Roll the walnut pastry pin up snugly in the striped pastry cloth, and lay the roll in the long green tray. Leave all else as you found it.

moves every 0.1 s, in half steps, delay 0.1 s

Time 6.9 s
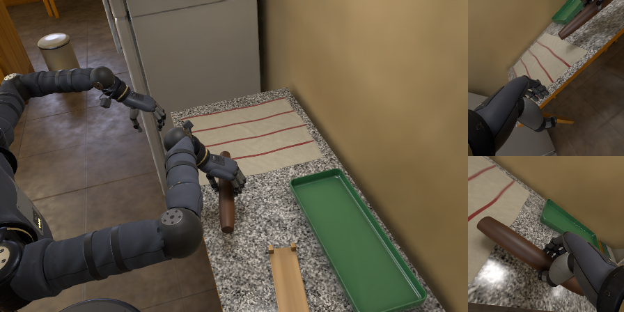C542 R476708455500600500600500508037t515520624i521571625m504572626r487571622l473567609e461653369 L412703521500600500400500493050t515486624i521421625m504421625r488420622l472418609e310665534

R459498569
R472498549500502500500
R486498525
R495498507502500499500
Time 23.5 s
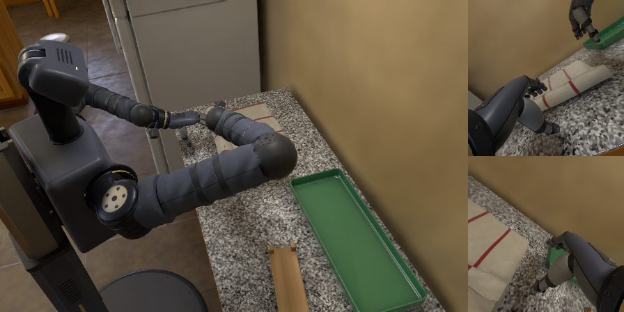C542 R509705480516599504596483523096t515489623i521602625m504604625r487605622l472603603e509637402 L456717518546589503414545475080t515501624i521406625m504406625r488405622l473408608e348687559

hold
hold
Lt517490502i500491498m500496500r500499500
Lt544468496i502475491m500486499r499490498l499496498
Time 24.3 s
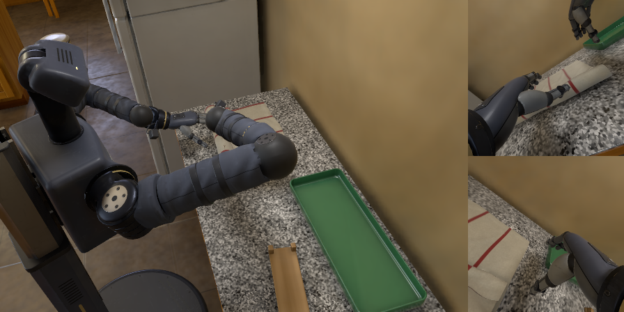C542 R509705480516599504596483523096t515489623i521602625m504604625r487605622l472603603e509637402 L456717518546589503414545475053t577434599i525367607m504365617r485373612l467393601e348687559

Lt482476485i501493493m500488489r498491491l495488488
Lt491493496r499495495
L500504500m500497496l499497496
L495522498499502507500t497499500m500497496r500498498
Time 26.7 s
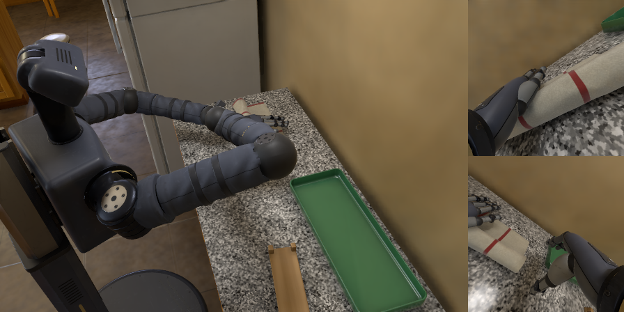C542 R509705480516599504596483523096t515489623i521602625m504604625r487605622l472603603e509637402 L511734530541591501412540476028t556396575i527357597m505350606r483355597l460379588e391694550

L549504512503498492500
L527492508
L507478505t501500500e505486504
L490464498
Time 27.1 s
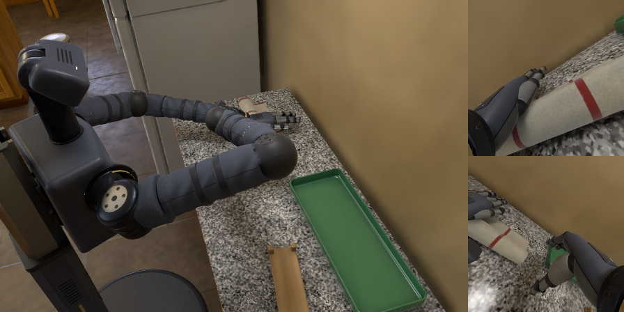C542 R509705480516599504596483523096t515489623i521602625m504604625r487605622l472603603e509637402 L520733533545589502414544475027t555396574i527357597m505350606r483355597l461380588e399694546

L471458493
L448468487499500503500
L428482484499502507500t499499500
L415492480498502510500
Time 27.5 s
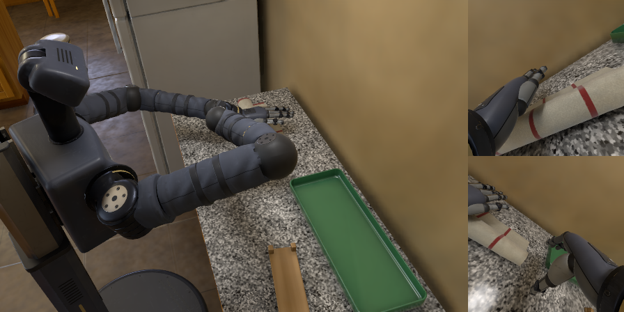C542 R509705480516599504596483523096t515489623i521602625m504604625r487605622l472603603e509637402 L512726531544590502413543475028t557396574i527357597m505350606r483355597l461380588e394691550

L412496479498502513500e441484529
L415498480498500513500e446478526
L422498480497500511500e449484520
L439498483496502509500
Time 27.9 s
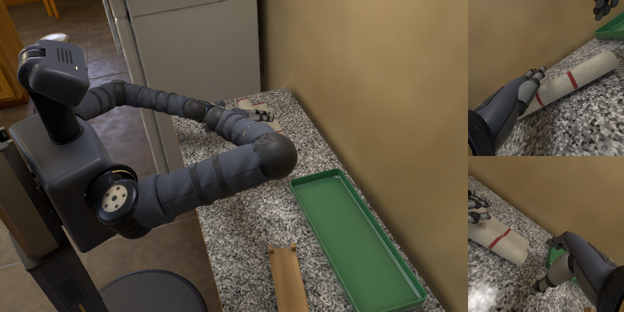C542 R509705480516599504596483523096t515489623i521602625m504604625r487605622l472603603e509637402 L493725527537593501410536475027t555396574i527357597m505350606r483355597l461380588e382689556

L456498489497502508500
L477500494
hold
hold
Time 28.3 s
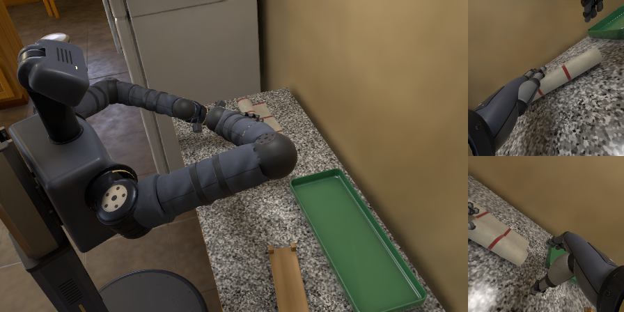C542 R509705480516599504596483523096t515489623i521602625m504604625r487605622l472603603e509637402 L485725525534594500409533476027t555396574i527357597m505350606r483355597l461380588e375687558

L500500500
hold
hold
hold
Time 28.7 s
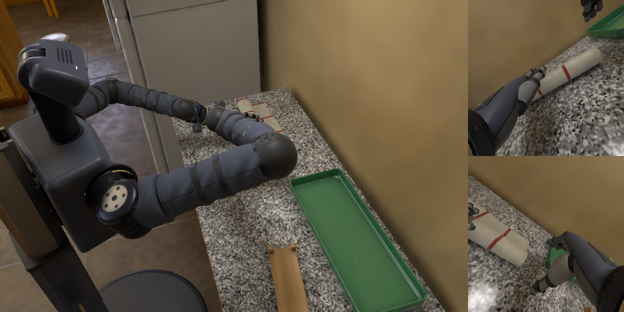C542 R509705480516599504596483523096t515489623i521602625m504604625r487605622l472603603e509637402 L485725525533594499408532476027t555396574i527357597m505350606r483355597l461380588e375687558

hold
hold
hold
hold
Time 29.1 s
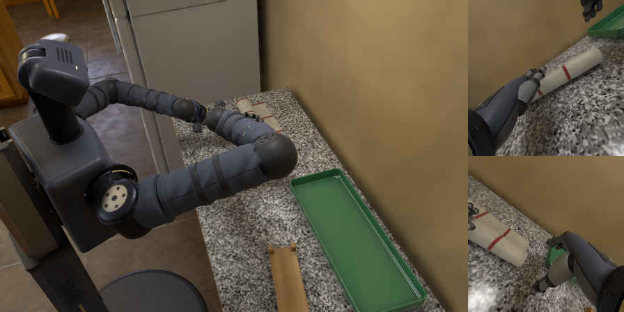C542 R509705480516599504596483523096t515489623i521602625m504604625r487605622l472603603e509637402 L485725525533594499408532476027t555396574i527357597m505350606r483355597l461380588e375687558

hold
hold
hold
hold
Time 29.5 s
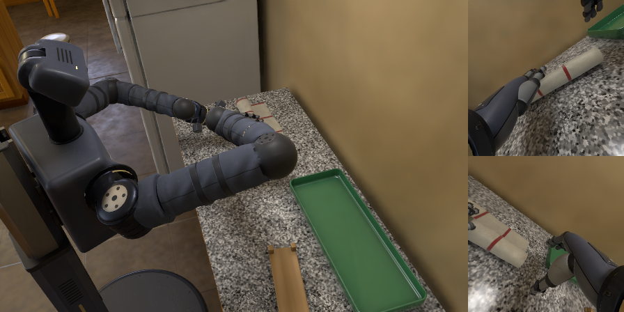C542 R509705480516599504596483523096t515489623i521602625m504604625r487605622l472603603e509637402 L485725525533594499408532476027t555396574i527357597m505350606r483355597l461380588e375687558

hold
hold
hold
hold
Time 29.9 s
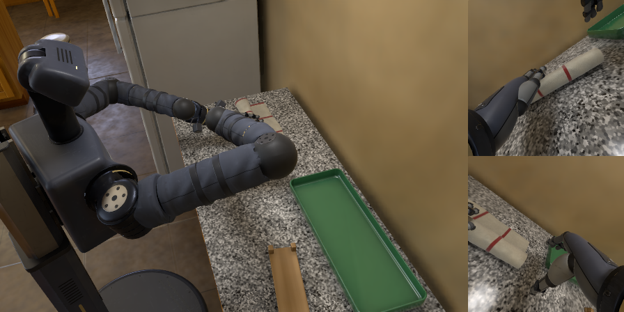C542 R509705480516599504596483523096t515489623i521602625m504604625r487605622l472603603e509637402 L485725525533594499408532476027t555396574i527357597m505350606r483355597l461380588e375687558

hold
L493514499
L487530498
L490534498
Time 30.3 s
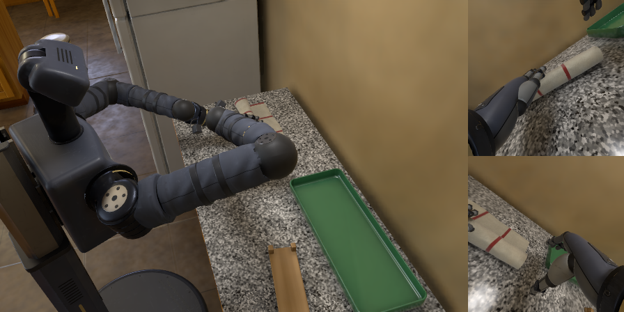C542 R509705480516599504596483523096t515489623i521602625m504604625r487605622l472603603e509637402 L484727524533594499408532476027t555396574i527357597m505350606r483355597l461380588e374688558

L500528500
L521520505m500497496
L541516510m499498497
L567516516m499498497l499498497
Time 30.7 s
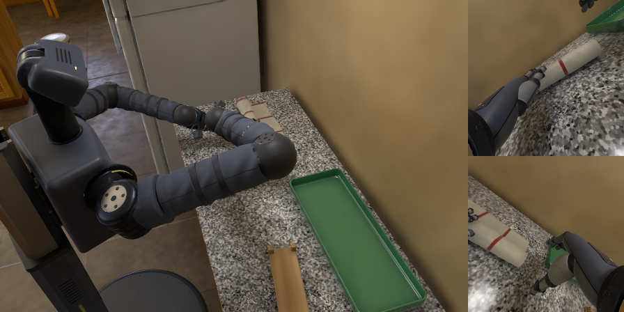C542 R509704480516599504596483523096t515489623i521602625m504604625r487605622l472603603e509637402 L486731525535594500409534476029t555396574i527357597m505347603r483354597l461378587e374691557

L588516521m499498496l499499498e573490484
L596516524m500498496l498499498
L596512524m500498498
L596512524498498496500m500499498l498500498
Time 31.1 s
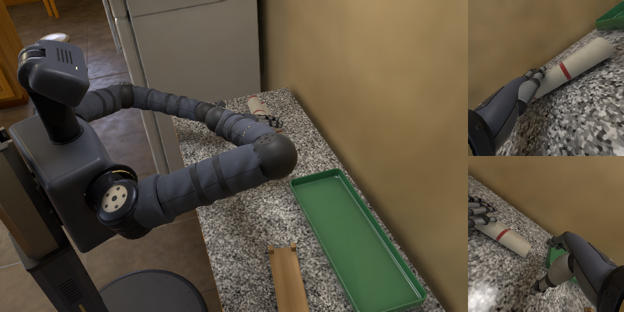C542 R509705480516599504596483523096t515489623i521602625m504604625r487605622l472603603e509637402 L505733529534594500409533476029t555396574i527357597m504348604r483355597l461376584e388690553

L596510524499498489500l498500498
L597510526501498486500m500498497l498499497
L596508524503498485500m500497497l499498495e570502449
L576504519502498487500t499500501l500499498
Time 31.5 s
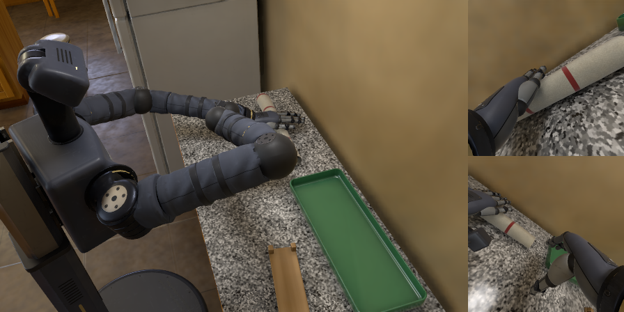C542 R509705480516599504596483523096t515489623i521602625m504604625r487605622l472603603e509637402 L526734534541591501412540476028t556396574i527357597m504349605r483355597l459377585e404691545

L550502514503498492500l501499499
L527492508t499500501m500499498
L507476505m500500499l500499499
L487458500501500497500t501501500m500501500l500499498
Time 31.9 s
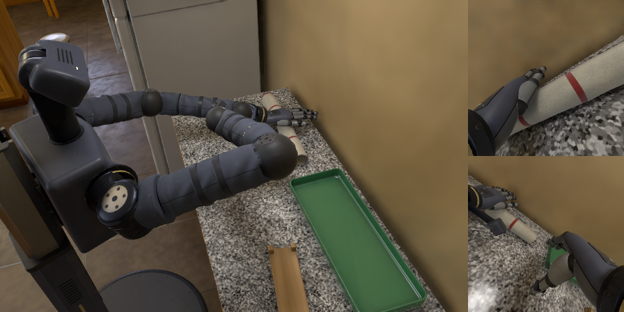C542 R509705480516599504596483523096t515489623i521602625m504604625r487605622l472603603e509637402 L535733536545589502414544475029t555396575i527357597m504346601r483355597l460376585e413689538

L468452499t499500500
L438460508502500499500t501500500
R500500504 L414474521503500501500l500499499
R505504522 L400484528503500501500e408494558
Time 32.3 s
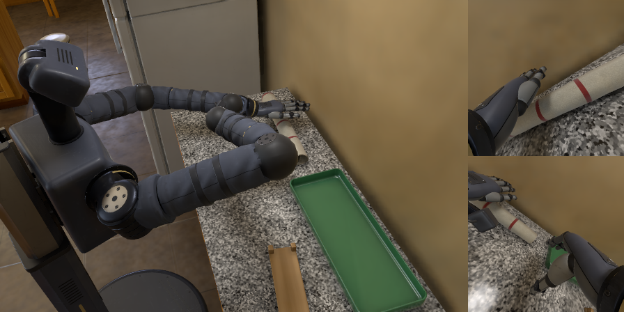C542 R509705480516599504596483523096t515489623i521602625m504604625r487605622l472603603e509637402 L526724538546589504414545476029t556396575i527357597m504347602r483355597l460378586e406688545

R513506545500498500500 L396486530503500501500l500499499e404486553
R519508567500496500500 L395488528504500503500t499500500l500499498
R523510583500496500500 L397490527
R526512592500496500500 L395488528502502504500
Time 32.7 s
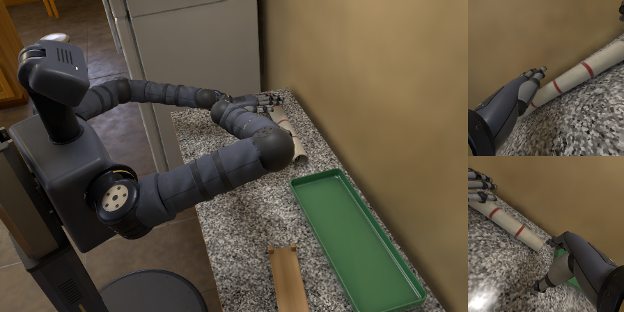C542 R512706491516599504596484525096t515489623i521602625m504604625r487605622l472603603e508638408 L503720544546589506414546477029t555396575i527357597m504347602r483355597l460377585e385686556

R528512596500496500500e480512574 L396488530504502503500l500499499
R528512596500494500500 L396486530
R529512598501494502500 L395488528504500503500
R529512598501494502500 L401488527l499499498
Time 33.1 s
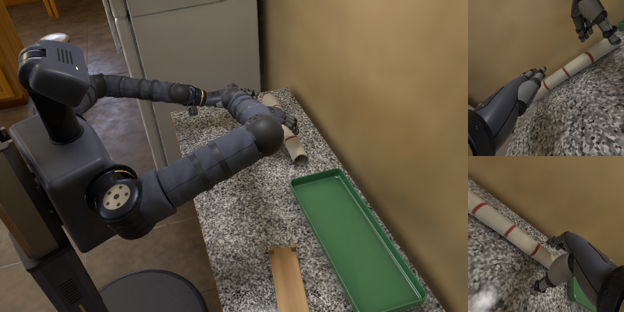C542 R518709511515599503595485528096t515489623i521602625m504604625r487605622l473603603e504641424 L481717551545589509414546479029t555396575i527357597m504347602r483355597l460377585e363683561

R528512596 L409490525501500502500
R525512591502496499500 L427492520501500502500
R523510583502496499500 L447494515l500499499
R522508568502496499500 L472498506
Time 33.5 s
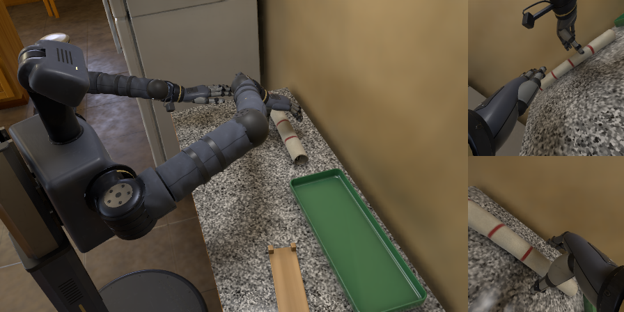C542 R524712532513599504594486531096t515489623i521602625m504604625r487605622l473603603e497648441 L463715556545589510414546479029t555396575i527357597m504347602r483355597l460378587e343677561

R516506548 L491500500l500498498
R510502527502498499500 Ll500498498
hold
hold
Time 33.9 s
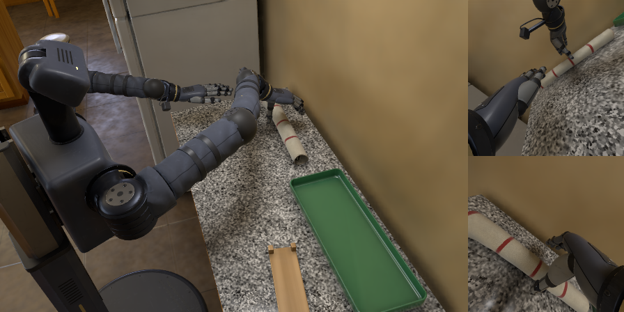C542 R527713540513599504594487533096t515489623i521602625m504604625r487605622l473603603e490654450 L461715556544589510413545479029t555396575i527357597m504347602r483355597l460376584e340676560

hold
R500520496500502500500t500511501i500493500m500492500r500492500l500496503 Ll500501500
R503540492t500515501i500490500m500488500r500488500l500493504
R501548493t500514501i500489500m500488500r500488500 Ll500501501
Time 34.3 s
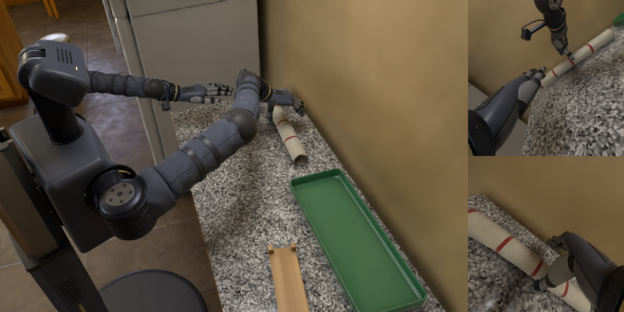C542 R527716540513599504594486532090t515495624i521598626m504600625r488600622l472602604e490655450 L461715556544589510413545479029t555396575i527357597m504347602r483355597l460377584e340676560

R502544495t500511500i500490500m500488500r500488500l500490504
R499534498t500511500i500489500m500488500r500488500l500489503
R500522500t500511500i500489500m500488500r500488500l500490502
R500510500t500510500i500490500m500488500r500488500l500487501
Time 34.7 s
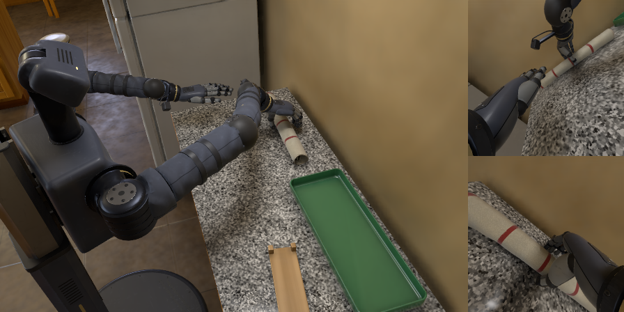C542 R527724539513599504594486532059t515510625i521584626m504584625r488584622l473588609e490659450 L461715556544589510413545479029t555396575i527357597m504347602r483355597l460377585e340676560

Rt500509500i500489500m500488500r500488500l500488500
Rt500509500i500488500m500488500r500488500l500489500
Rt500510500i500487500m500489500r500489500l500489500
Rt500499499i500496499m500494499r500494500l500495500
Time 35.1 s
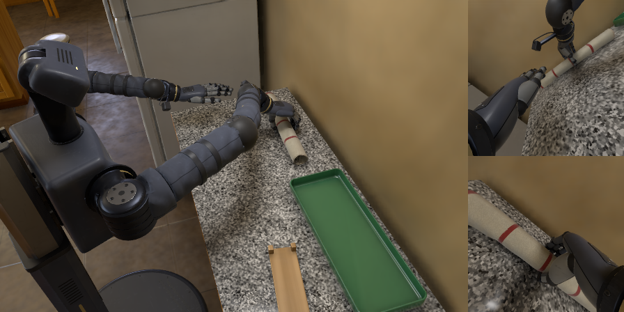C542 R527725539513599504594486532043t515515625i521574626m504573626r487571622l472574609e490660450 L461715556544589510413545479029t555396575i527357597m504347602r483355597l460377585e340676560

Rt500508498i500493498m500497498r500494499l500494500
Rt501523495i500487496m500494497r500495499l500496500
Rt502535491i500482495m500491497
Rt502538490i500481495r501494498
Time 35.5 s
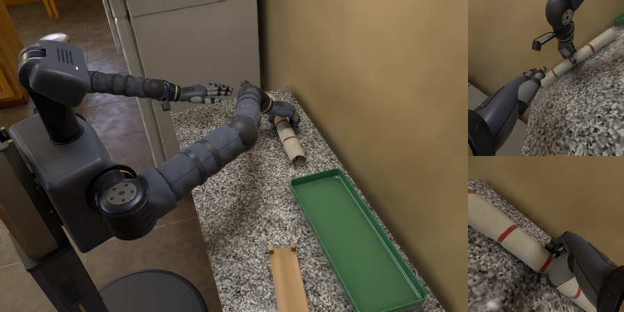C542 R527725539513599504594486532042t516514624i521571625m504570625r487568622l472567609e490660450 L461715556544589510413545479029t555396575i527357597m504347602r483355597l460377585e340676560

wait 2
Rr500495498
hold
Rm500490497
Ri499480495
Rr501495499
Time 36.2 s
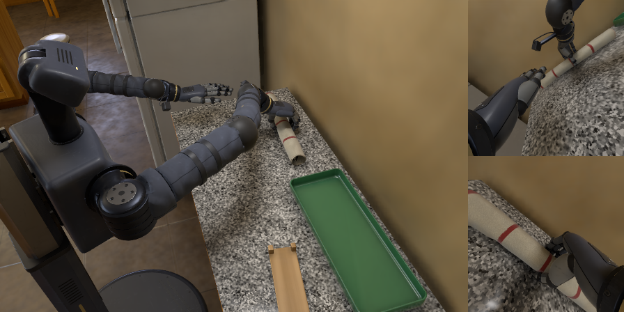C542 R527725539513599504594486532041t516515624i521571625m504570625r487569622l472566610e490660450 L461715556544589510413545479029t555396575i527357597m504347602r483355597l460377585e340676560

hold
Rl500499500
hold
R500482500
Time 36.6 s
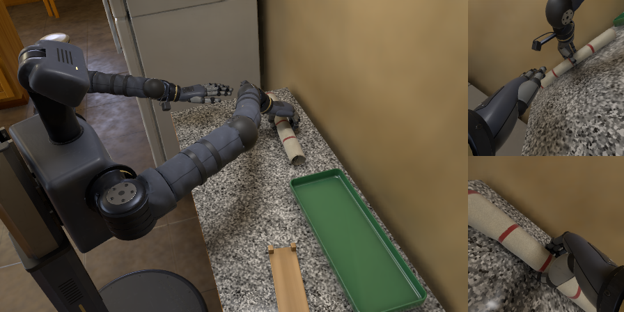C542 R527725539513599504594486532041t516515624i520572626m503570625r487569622l472566610e490660450 L461715556544589510413545479029t555396575i527357597m504347602r483355597l460377585e340676560

R500456500
R503428496m501489497
R503410492
R509416470
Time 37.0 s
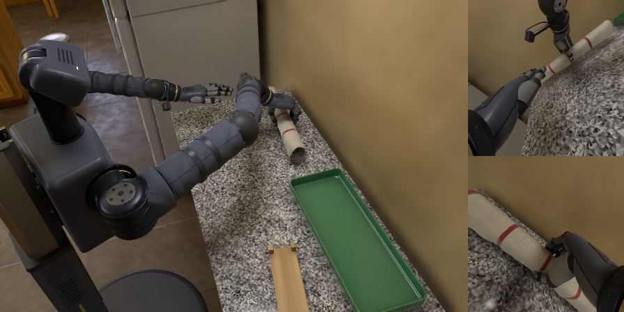C542 R527715539513599504594486532041t516515624i520572626m504570625r488568622l472566610e491655449 L461715556544589510413545479029t555396575i527357597m504347602r483355597l460377585e340676560

R519436442l500499500
R531462413500498500500t502537490
R534484398
R535498391500498500500
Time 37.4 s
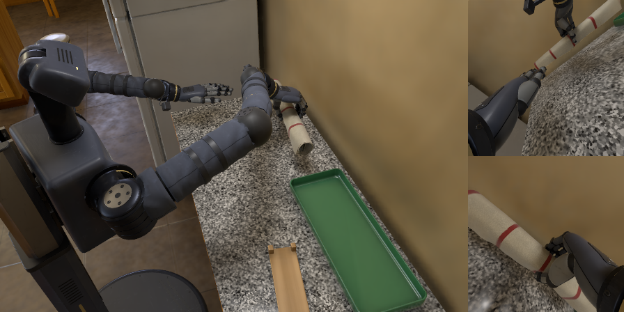C542 R532703525514599505593486533041t516515624i520572626m504570626r488568622l472566610e499645437 L461715556544589510413545479029t555396575i527357597m504347602r483355597l460377585e340676560

R535500391500498500500l500499500
R536500393500498500500i500479494
R536500393500496500500
R536500393
